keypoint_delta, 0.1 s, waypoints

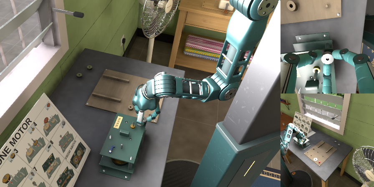R 83 797 675, 0 100 0, 63 0 -77, 25, tips 0 -21 151, 18 10 152, -17 10 152. Base. Camera 892, 6 70 71, 100 -9 0

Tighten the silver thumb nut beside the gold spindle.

R501500502480501474520500522t500498500i501501500m497501500 B501500500
